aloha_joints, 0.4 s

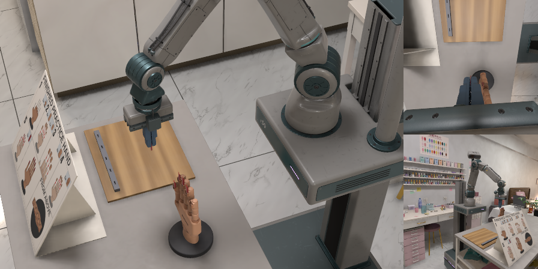R joints 31 24 38 112 -19 50 104, 516 -2 267, 1 0 -100, -100 -6 -1, 1. Torso joints 601. Base. Camera 796 1143 1470, -24 -66 -71, -93 35 -1
[0.535, 0.422, 0.656, 1.947, -0.339, 0.867, 1.814, 0.01, 0.601, 0.000, 0.000, 0.000]

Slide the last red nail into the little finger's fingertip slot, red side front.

[0.330, 0.363, 0.699, 1.976, -0.300, 0.895, 2.014, 0.03, 0.601, 0.000, 0.000, 0.000]
